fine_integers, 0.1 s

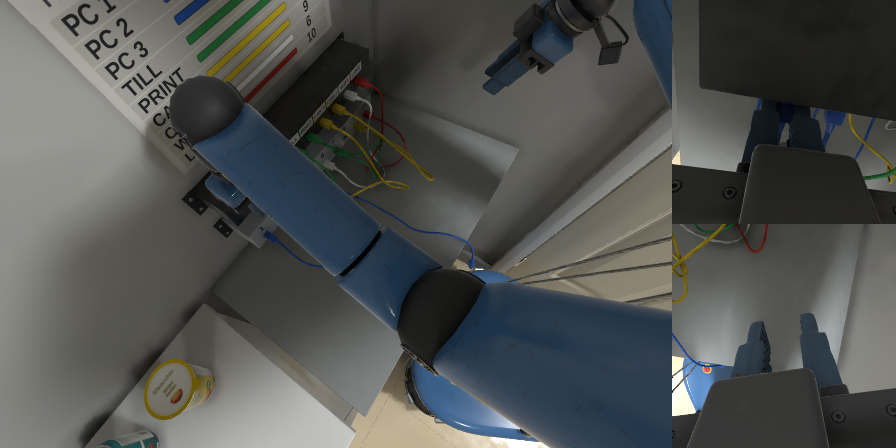R 386 -257 1042, 46 14 -87, 31 -95 1, 28. L 610 164 1019, 14 0 -99, 0 -100 0, 13. Base. Camera 308 269 1464, 34 -29 -90, -81 -57 -13
38573,-25741,104227,-29359,-4685,-7647,2779,61003,16356,101899,-31322,50,-2126,1292,0,0,0

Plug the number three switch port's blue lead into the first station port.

38531,-25775,104249,-29357,-4685,-7652,2779,61250,16340,101868,-31335,76,-2063,0,0,0,0
